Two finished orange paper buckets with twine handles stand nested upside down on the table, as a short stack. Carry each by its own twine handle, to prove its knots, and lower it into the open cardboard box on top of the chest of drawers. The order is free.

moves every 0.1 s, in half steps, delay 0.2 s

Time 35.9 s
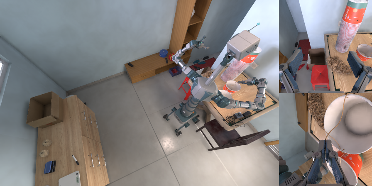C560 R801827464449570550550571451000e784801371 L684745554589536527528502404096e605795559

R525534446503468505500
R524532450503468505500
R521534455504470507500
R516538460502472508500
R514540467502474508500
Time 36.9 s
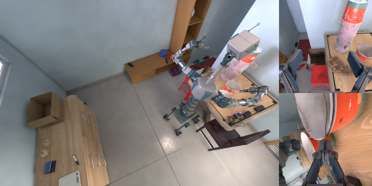C560 R810852445425559529555581479000e783810387 L684745554589536527528502404096e605795559

R499556504499522496500
R500554506497528495500
R500550508497532495500
R501546510498534494500
R500542508498532494500
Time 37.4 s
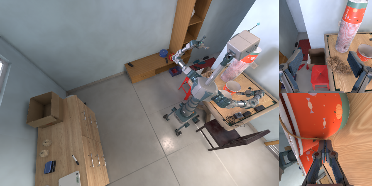C560 R811868448434562543551579465000e782818381 L684745554589536527528502404096e605795559

R500530506499526496500
R501518504499518498500
R501508502
hold
hold
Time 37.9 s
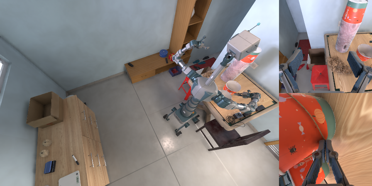C560 R811875449443564552546577456000e780822373 L684745554589536527528502404096e605796559

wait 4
L499498498
L504500499496500499500
L509506504487500499500
L519514507481502499500e516512506
L528520511472502497500e530520511
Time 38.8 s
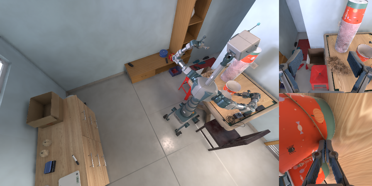C560 R811874449444564553546577456000e780822373 L685746554589537525528498404096e605796559

L539526512464502497500e532528512
L549534512458504499500e543532513
L558538507452504500500e549532514
L571544502447504502500e564534514
L583548494444506507500e572532514
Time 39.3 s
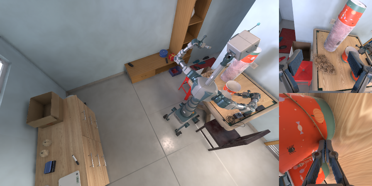C560 R811874449444564552546577456000e780822373 L697755558590543508525465410096e615803562

L597552482441506512500e580530512
L607556467440506516500e587526508
L614558448439506521500e596524503
R497498497 L620558430443506526500e607518498
L625560412447506533500e612510493
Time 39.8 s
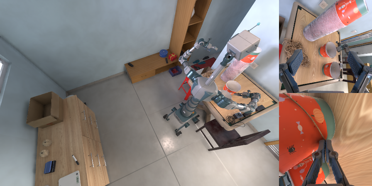C560 R811874449444564552546577456000e780822373 L727772550582552474531423444096e637810565

L623560396452506538500e616502485
L617560379458504544500e618490478
L607562365467502548500e615478473
L596564356476498550500e613470465
L583568355485494552500e610468456
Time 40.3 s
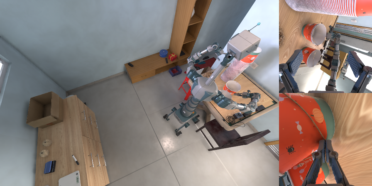C560 R811875449444564552546577456000e780822372 L759789519556566449562426473096e668808560

L568568361493490550500e604462449
L553572367501486549500e595458445
L540574381510482545500e586454442
L530574397517480541500e578452437
L522572413522478535500e570450436
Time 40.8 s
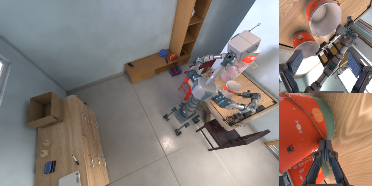C560 R811875449444564553546577456000e780822372 L774807487529583453589459482096e694798547

R496496499499500498500 L515568432524476529500e558454439
L509560450525476522500e548454441
R496496501 L507554465528476517500e541460443
L507546479526476514500e533464447
L505540488525478510500e527472453
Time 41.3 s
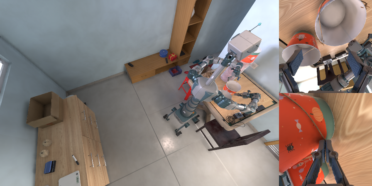C560 R811875449444564553547577456000e780822372 L779827469512598481599488498096e709785531

L505528495522482504500e520476459
L502522499518486504500e519484464
L500514500513490503500e513486472
L499508502508492500500e511488478
L499500502506496498500e505494488
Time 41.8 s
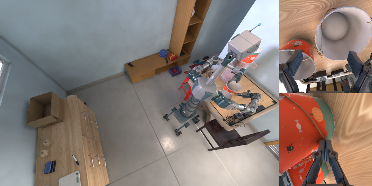C560 R811875449444564553547577456000e780822372 L781835468508600499599492511096e714778521

hold
hold
L496500499
hold
hold
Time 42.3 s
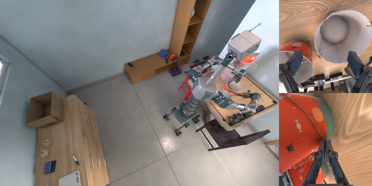C560 R811875449444564552547577456000e780822372 L781835468509600501599491512096e714777520

hold
L494494502
L494494502
hold
L496496501
hold
L496496501500500500476
L496500501
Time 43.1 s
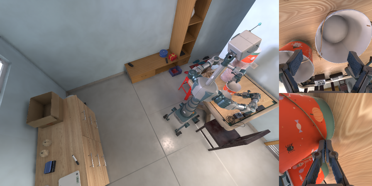C560 R811875449444564553547577456000e780822372 L780834468509600501599491512096e714777520

L498508501500500500460
L500516500500502500466
L501522502498502501461
L501526502499502502500
L501528502501502502500
